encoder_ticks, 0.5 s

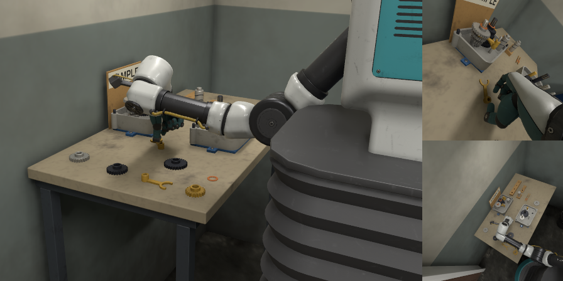R joints 33 -5 66 -41 -90 79, 551 -293 827, 0 0 -100, 19 -98 0, 15, tips 17 26 106, 18 68 107, 6 44 74, -10 40 66, -21 39 59. Torso joints 359. Base. Camera 3 692 1261, 36 -86 -36, -92 -40 4
2419,1994,2795,1585,1028,2948,15,17,26,106,18,68,107,6,44,74,-10,40,66,-21,39,59,359,0,0,2048

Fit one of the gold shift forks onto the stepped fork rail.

2428,1993,2781,1582,1015,2973,15,17,26,106,18,68,107,7,44,74,-10,40,66,-21,39,59,359,0,0,2048
